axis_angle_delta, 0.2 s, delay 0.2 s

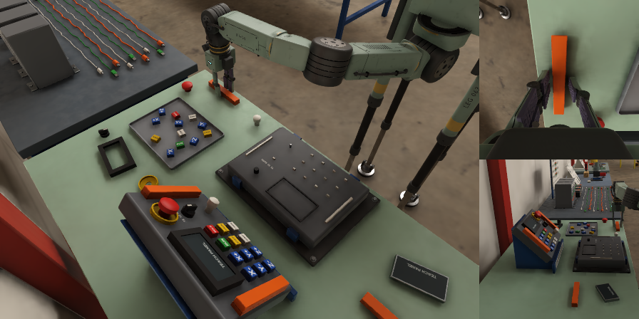R 595 -471 24, 0 0 -100, 100 -4 0, 34. Base. Camera 1135 238 716, -41 -49 -77, -74 67 -3

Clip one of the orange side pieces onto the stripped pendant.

position: -0.1 0.0 0.0; gripper: 0.0
